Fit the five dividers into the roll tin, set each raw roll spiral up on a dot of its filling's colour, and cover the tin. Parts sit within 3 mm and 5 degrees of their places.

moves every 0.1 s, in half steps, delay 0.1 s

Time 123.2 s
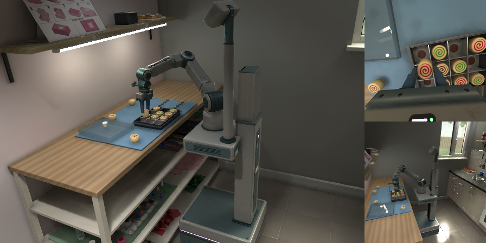C523 R438666682493600505554499584042e504601740

R525522480e501506504
hold
R501504499500500500500
hold
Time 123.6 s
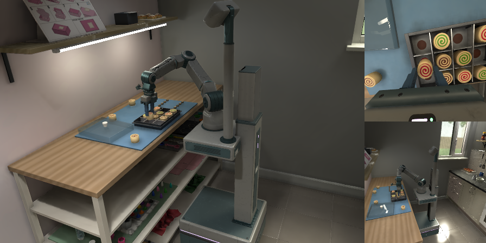C523 R441669679493600504554500584042e505602741

hold
R499510499
R499524499
R499536499
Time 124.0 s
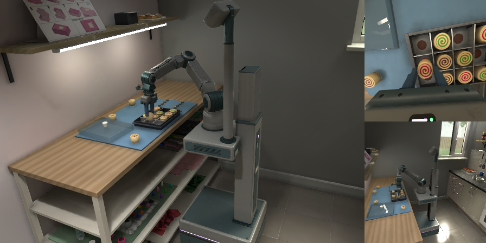C523 R441671679493600505554500584042e504602741

R500540500
R500534500e489518505
R500524500
R500512500
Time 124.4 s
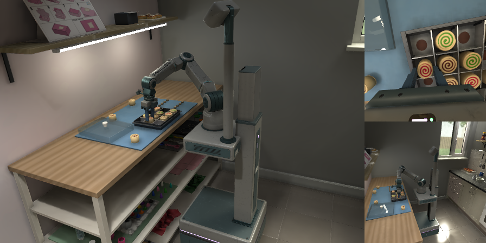C523 R441678679493600505554500584042e502605742

R500506500500500500510
hold
hold
hold
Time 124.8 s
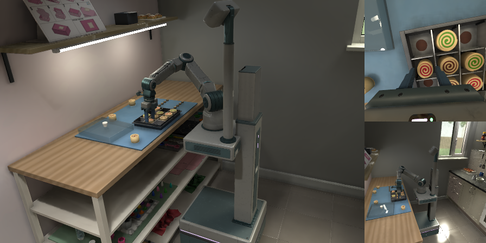C523 R441679679493600505554500584052e501605742

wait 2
R500482500
R500462500500500500507
R500432500e517474492
R500420500e519472491
R500440500e513480493
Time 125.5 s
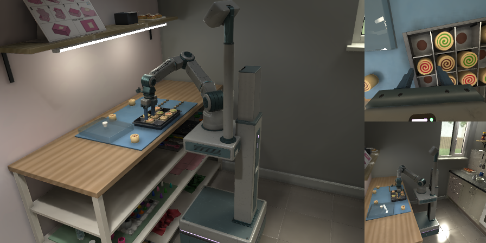C523 R441670679493600505554500584059e504601740

hold
hold
hold
R500500500
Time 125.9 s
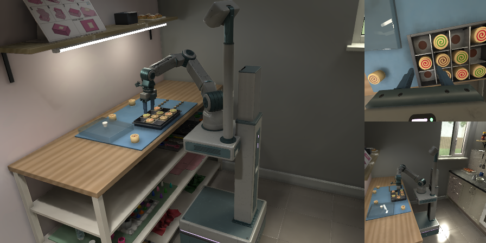C523 R441664679493600505554500584059e505600740

hold
R501496501
R503490503e510488496
R504480504e517478492
R506472503e522468488
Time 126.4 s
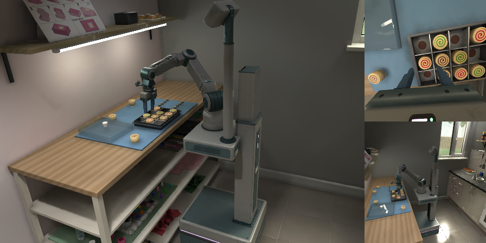C523 R441662680493600505553500585059e507598739

R507464504e529462484
R510458505501498501500e535454478
R511452503e540448473
R513448499501496501500e543442467
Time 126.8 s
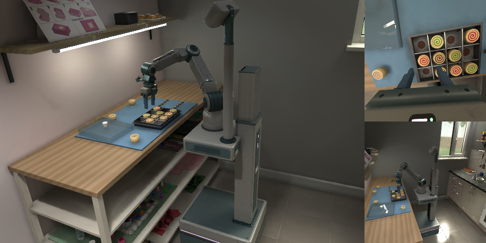C523 R443654680492600505553500585059e513589735

R514444495e547438459
R514442489499496501500e550434448
R516440482501496501500e551432438
R515442475501494501500e549434429
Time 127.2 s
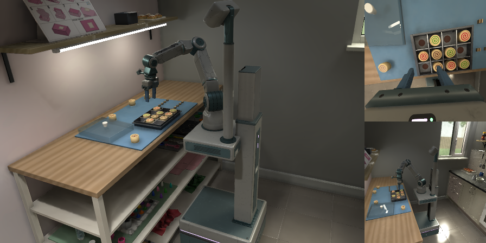C523 R446644679491600505551501586059e520579729

R514442468501494501500e548434419
R511448462501492501500e544438409
R509454454501492501500e539442401
R503462445500492500500e529448393
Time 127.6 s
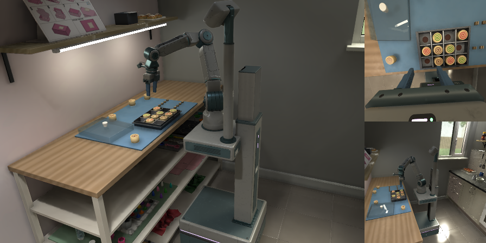C523 R448632671490599505546500589059e532563708

R498470439500492500500e521452387
R491482435500490500500e512460382
R485494432501490499500e501470378
R481506430501490499500e493480378
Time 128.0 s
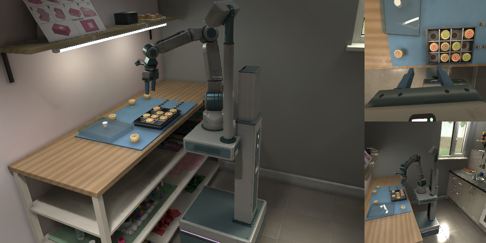C523 R447628660490599505541500591059e535557690

R477516431500490497500e484488381
R471526434500490497500
R465538437500492497500
R462548442500492497500e458512397
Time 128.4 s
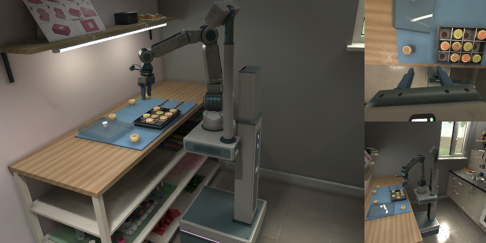C523 R442632646491599505534498594059e532554666

R462554448499492496500e452518405
R460560455497494494500e447524418
R460564461497494494500e446528425
R463566469497494497500e447530435
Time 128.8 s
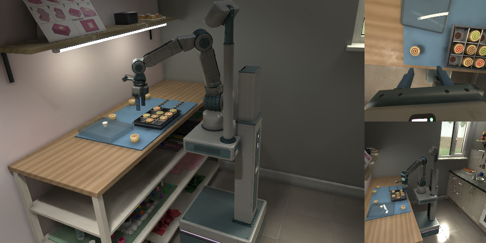C523 R434643635495600504530498595059e522557646

R465564475497496497500e451530442
R470562479496496496500e452532452
R472558485e455530460
R476552489497498497500e461528468
